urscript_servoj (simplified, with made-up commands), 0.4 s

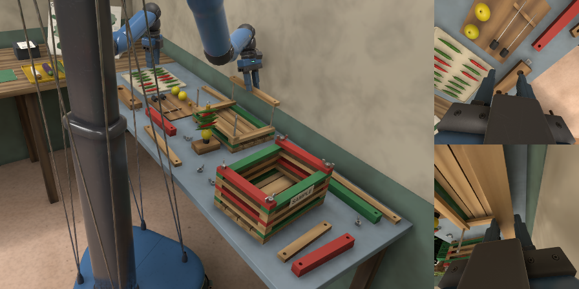R joints -5 29 64 -19 -105 -58, 562 -241 179, -19 -33 -93, 87 -49 0, 29. L joints 0 11 97 0 -108 -89, 500 216 202, 0 0 -100, -100 -1 0, 42. Torso joints 845. Base. Camera -847 -701 843, 77 33 -55, 43 -90 7
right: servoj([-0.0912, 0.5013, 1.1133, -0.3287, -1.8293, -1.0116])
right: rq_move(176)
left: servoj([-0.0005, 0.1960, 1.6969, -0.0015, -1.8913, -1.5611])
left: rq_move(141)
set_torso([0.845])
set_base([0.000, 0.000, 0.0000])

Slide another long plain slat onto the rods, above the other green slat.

right: servoj([-0.0913, 0.5055, 1.0629, -0.3247, -1.7839, -0.9966])
right: rq_move(254)
set_base([0.000, 0.000, -0.0002])
